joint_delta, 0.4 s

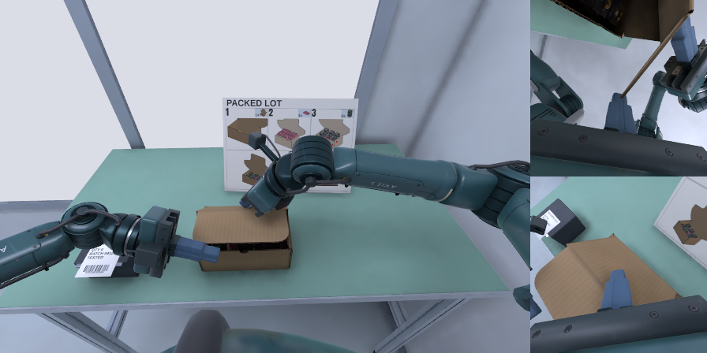R joints 65 43 -74 119 -123 63 29, 462 -53 184, 41 46 -79, 73 -68 -1, 0. L joints 59 50 -81 108 -38 49 25, 347 27 189, -29 -91 -29, 28 -37 89, 0. Torso joints 487. Base. Camera 111 -18 572, 73 -16 -67, -21 -98 0

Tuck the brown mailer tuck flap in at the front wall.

R500500500500501500499500 L503476505460503516492500 B500500500
